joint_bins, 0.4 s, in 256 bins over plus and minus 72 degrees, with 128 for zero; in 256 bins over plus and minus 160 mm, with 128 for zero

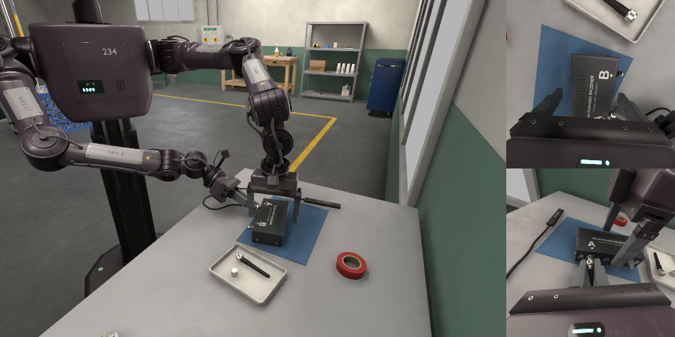R joints 50 -10 -95 64 12 -40 -137, 522 304 29, 70 56 -45, 70 -64 31, 14. L joints 94 35 -115 59 -72 14 74, 601 319 44, 0 1 -100, -67 -74 0, 104. Torso joints 698. Camera 1069 -6 457, -78 44 -44, 49 87 1

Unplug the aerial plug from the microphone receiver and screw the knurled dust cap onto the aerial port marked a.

128 128 128 128 128 128 128 0 124 127 128 126 131 127 128 242 128
